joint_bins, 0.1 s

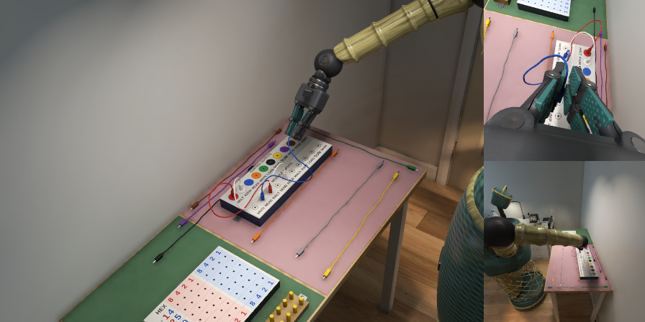R joints 160 45 8 113 -2 -39 100, 690 -283 218, 24 66 -72, 94 -35 0, 10. Torso joints 521. Base. Camera 190 974 1270, 37 -67 -65, -90 -42 -9

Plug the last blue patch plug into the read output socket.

114 134 141 120 144 126 112 0 128 128 128 128
